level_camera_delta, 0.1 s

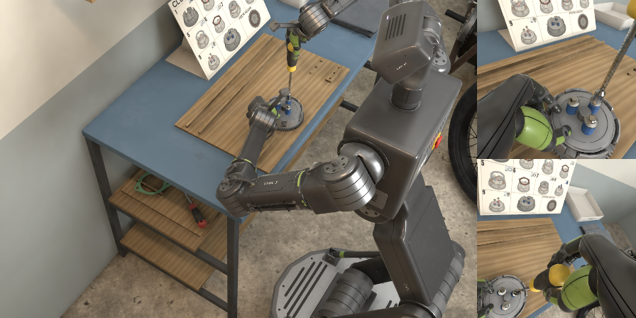R 176 1159 1348, -2 100 0, -13 0 99, 23, tips 15 26 124, 24 64 125, 6 65 125, -10 41 58, -22 40 53. L 129 1376 1306, 51 76 40, 61 0 -79, 11, tips 18 -28 124, 17 -64 125, 7 -44 73, -10 -41 65, -21 -39 59. Base. Camera 1434, 1 78 63, 100 -1 0

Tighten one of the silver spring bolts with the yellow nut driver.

R500500501500556499485t501507498i500496499m500497499r500500500l500500500 L500508498498500500502t497501500i499498501m500500500r500500499l500500500 B500500500
